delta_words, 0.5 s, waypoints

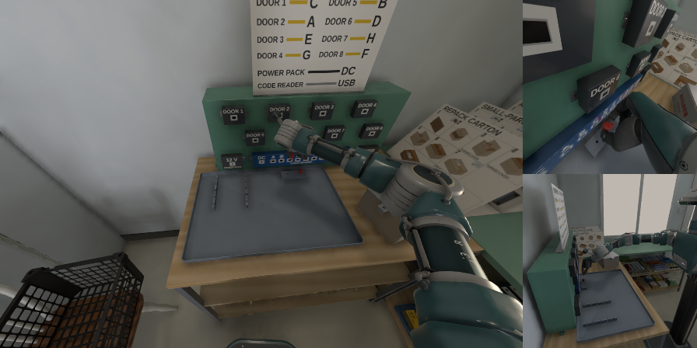R 131 444 582, -19 92 35, 88 0 48, 5, tips 15 32 124, 16 58 126, 6 45 64, -10 42 57, -22 42 52. Base. Camera 581, 0 69 72, 100 0 0

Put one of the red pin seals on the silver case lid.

R right 103 up 37 near 37 ccw 1 close 5t500507498i501494498m500500501r500500502l500500501 B500500500
